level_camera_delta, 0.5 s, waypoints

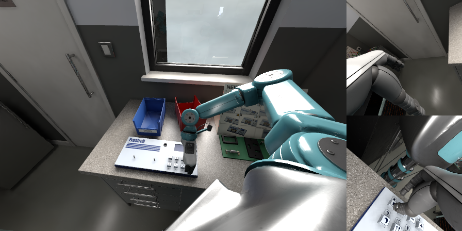R 69 502 235, 0 100 -1, -13 -1 -99, 12, tips 15 28 125, 15 66 126, 7 43 69. L -485 212 29, 0 100 0, 60 0 -80, 96, tips 15 12 123, 21 -106 124, 4 -106 125. Base. Head -37 41. Camera 564, 0 66 75, 100 0 0

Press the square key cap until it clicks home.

R499511489501500500501t500499500i500500500m500500503 L500500500
